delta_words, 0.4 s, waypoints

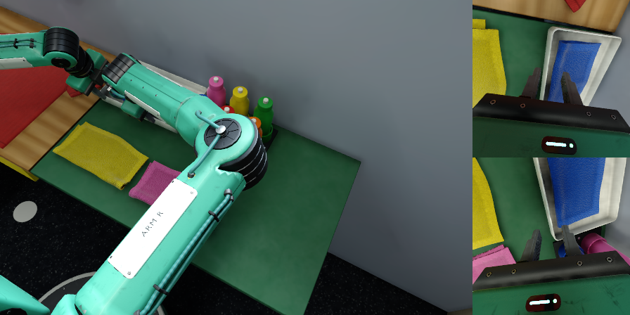R -205 743 591, 13 96 26, 45 -29 84, 35. L -358 741 672, 14 95 27, 45 -30 84, 36. Base. Camera 841, 3 86 51, 100 -4 0

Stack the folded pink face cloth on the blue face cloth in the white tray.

R left 11 down 1 near 134 tipnear 3 tipleft 2 L left 13 down 2 near 132 tipnear 3 tipleft 2 B500500500
